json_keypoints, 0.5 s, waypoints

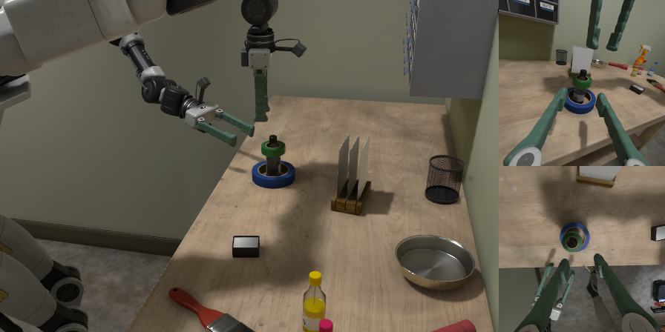R 645 -172 200, -1 0 -100, -45 -89 0, 50. L 623 -69 99, 50 -84 -19, -86 -51 -1, 60. Camera 202 -1286 670, 30 83 -46, 93 -36 -3
{"right": {"points": [646.0, -171.7, 320.3, 661.2, -140.3, 200.2, 629.3, -203.0, 200.4]}, "left": {"points": [563.0, 32.6, 121.4, 588.8, -89.2, 98.8, 657.8, -48.3, 99.2]}}

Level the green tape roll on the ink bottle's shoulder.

{"done": true}
